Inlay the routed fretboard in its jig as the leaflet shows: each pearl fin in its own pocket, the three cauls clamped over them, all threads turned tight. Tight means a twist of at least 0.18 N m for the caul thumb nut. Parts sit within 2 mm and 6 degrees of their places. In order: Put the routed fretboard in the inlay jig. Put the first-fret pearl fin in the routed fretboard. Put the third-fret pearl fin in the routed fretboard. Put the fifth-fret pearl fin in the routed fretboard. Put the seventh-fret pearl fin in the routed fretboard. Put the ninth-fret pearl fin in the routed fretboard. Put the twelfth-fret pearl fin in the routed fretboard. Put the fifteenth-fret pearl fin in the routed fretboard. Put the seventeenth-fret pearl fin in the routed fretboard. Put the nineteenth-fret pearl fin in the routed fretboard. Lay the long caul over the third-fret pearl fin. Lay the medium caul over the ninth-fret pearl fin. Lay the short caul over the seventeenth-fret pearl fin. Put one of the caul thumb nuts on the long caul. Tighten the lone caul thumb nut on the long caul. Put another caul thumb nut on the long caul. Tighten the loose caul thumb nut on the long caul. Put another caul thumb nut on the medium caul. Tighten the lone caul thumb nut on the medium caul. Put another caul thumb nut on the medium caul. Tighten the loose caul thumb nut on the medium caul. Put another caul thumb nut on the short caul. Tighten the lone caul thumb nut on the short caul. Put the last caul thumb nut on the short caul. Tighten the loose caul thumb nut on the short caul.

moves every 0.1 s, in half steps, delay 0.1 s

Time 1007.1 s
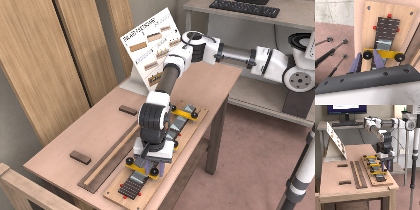C538 R492677386500600499400500508032e527610470

R500500500500380500500
R500500500500380500500e499516502
R500502500500380500500
R500502500500380500500
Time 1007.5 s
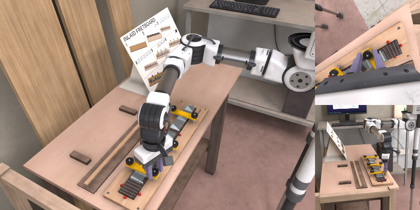C538 R493677386501600499432500427032e527613470

R500500500502380501500
R500498500502380501500
R500500500500388500500
R500500500500430500500
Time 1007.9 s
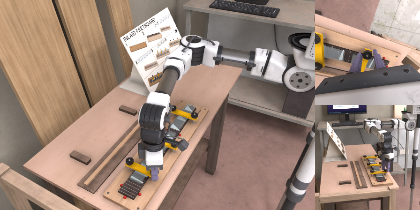C538 R492677386500600500514500401032e527614470

R500500500500474500500
hold
hold
R500500500500504500482
